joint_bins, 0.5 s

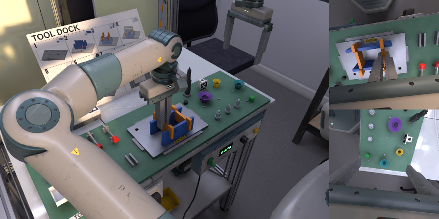R joints 146 42 -125 90 -51 97 -52, 554 -316 1050, 0 0 -100, 100 2 0, 128. L joints 122 24 -96 104 -60 89 -100, 514 56 942, 0 0 -100, -2 100 0, 7. Torso joints 462. Base. Camera 60 400 1485, 60 -46 -65, -60 -80 2

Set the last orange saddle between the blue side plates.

128 128 128 128 128 128 128 255 125 128 127 130 125 126 129 0 128 128 128 128
